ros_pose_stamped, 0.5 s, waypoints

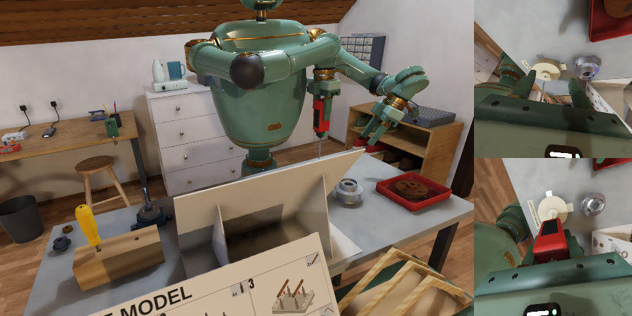R 317 87 238, 1 1 -100, 100 0 1, 42. L 406 219 159, -23 -41 -88, 87 -50 1, 65. Base. Camera 1035 -496 516, -85 31 -43, 38 92 -6
right_pose: {position: {x: 0.3166, y: 0.0870, z: 0.2381}, orientation: {x: -0.706, y: -0.709, z: -0.005, w: 0.000}}
right_gripper: {position: 0.0418}
left_pose: {position: {x: 0.4055, y: 0.2194, z: 0.1589}, orientation: {x: 0.839, y: 0.486, z: -0.208, w: 0.126}}
left_gripper: {position: 0.0647}
base: {forward: 0.0000, left: 0.0000, turn_left: 0.000}

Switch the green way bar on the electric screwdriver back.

right_pose: {position: {x: 0.3161, y: 0.0872, z: 0.2244}, orientation: {x: -0.706, y: -0.709, z: -0.005, w: 0.000}}
right_gripper: {position: 0.0318}
left_pose: {position: {x: 0.4053, y: 0.2194, z: 0.1590}, orientation: {x: 0.839, y: 0.487, z: -0.208, w: 0.126}}
base: {forward: -0.0001, left: 0.0000, turn_left: 0.000}
